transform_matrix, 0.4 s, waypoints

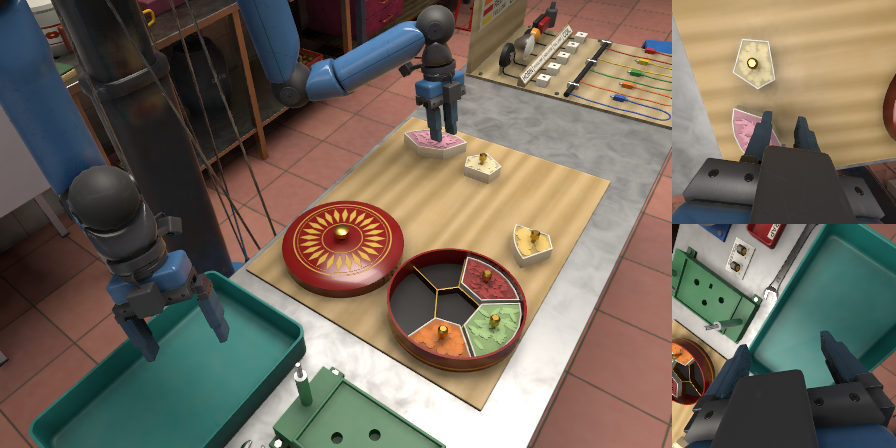R 463 -266 173, 34 -4 -94, -61 -77 -18, 94. L 398 428 108, 21 -5 -98, -22 -98 1, 32. Camera 903 -362 747, -53 47 -70, 72 69 -8
right matrix: 0.717 -0.610 0.337 0.463 -0.636 -0.771 -0.042 -0.266 0.286 -0.184 -0.941 0.173; gripper: 0.094
left matrix: 0.952 -0.217 0.214 0.398 -0.210 -0.976 -0.054 0.428 0.221 0.007 -0.975 0.108; gripper: 0.032

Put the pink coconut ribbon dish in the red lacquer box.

right matrix: 0.717 -0.610 0.337 0.463 -0.636 -0.771 -0.043 -0.267 0.286 -0.184 -0.940 0.173
left matrix: 0.971 -0.005 0.240 0.342 -0.004 -1.000 -0.006 0.479 0.240 0.005 -0.971 0.095
